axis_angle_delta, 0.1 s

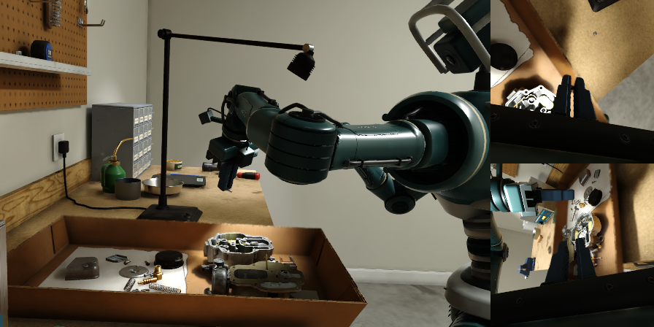R 383 177 202, 6 93 -37, 60 -33 -73, 12. L 440 337 170, 41 -20 -89, -5 -98 19, 6. Camera -231 1007 368, 67 -73 -16, -73 -68 6

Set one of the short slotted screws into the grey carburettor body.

right position: 0.9 3.7 -1.3; rotation: 0.37 0.87 -0.33 12.0
left position: -0.1 -0.3 0.1; rotation: -0.72 -0.48 -0.50 1.1; gripper: 0.4
